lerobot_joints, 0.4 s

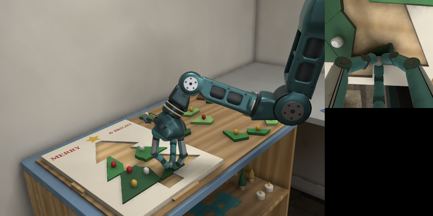R joints -37 4 106 20 -75 150, 355 256 45, -1 0 -100, -37 -93 0, 10, tips 0 -14 151, 12 7 152, -11 6 152. Torso joints 727. Base. Camera -279 785 566, 72 -58 -39, -64 -76 -6
{"j1.pos": -37.2, "j2.pos": 3.6, "j3.pos": 105.6, "j4.pos": 20.5, "j5.pos": -75.0, "j6.pos": 149.7, "grip.pos": 7, "thumb_x.pos": 0.0, "thumb_y.pos": -14.3, "thumb_z.pos": 151.3, "index_x.pos": 11.6, "index_y.pos": 6.7, "index_z.pos": 151.6, "middle_x.pos": -11.2, "middle_y.pos": 6.5, "middle_z.pos": 151.6, "t1.pos": 726.8, "forward.pos": 0.0, "left.pos": 0.0, "turn_left.pos": 0.0}

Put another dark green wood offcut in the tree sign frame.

{"j1.pos": -37.2, "j2.pos": 3.5, "j3.pos": 105.6, "j4.pos": 20.5, "j5.pos": -74.9, "j6.pos": 149.6, "grip.pos": 14, "thumb_x.pos": 0.0, "thumb_y.pos": -18.8, "thumb_z.pos": 151.6, "index_x.pos": 15.3, "index_y.pos": 8.7, "index_z.pos": 151.9, "middle_x.pos": -15.8, "middle_y.pos": 9.2, "middle_z.pos": 151.9, "t1.pos": 726.8, "forward.pos": 0.0, "left.pos": 0.0, "turn_left.pos": 0.0}
